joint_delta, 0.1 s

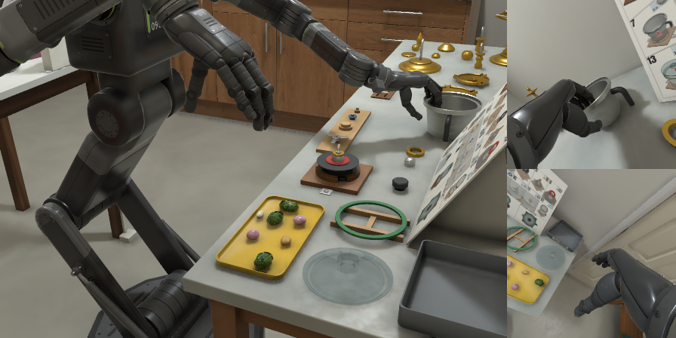R joints 51 76 -25 117 -107 86 -148, 424 -379 320, 0 0 -100, 100 0 0, 96, tips 15 -12 123, 21 106 124, 4 106 125, -13 107 122, -28 104 102. L joints 43 52 -65 92 -12 -64 95, 582 387 72, 45 26 -85, -74 -42 -52, 35, tips 15 -20 125, 21 -70 126, 4 -69 125, -13 -70 122, -28 -70 109. Torso joints 339. Base. Camera 766 -984 584, -40 80 -46, 90 44 -3

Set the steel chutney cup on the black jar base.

L500500500500500500500491t500495500i500506500m500505500r500505500l500505500 B500500500
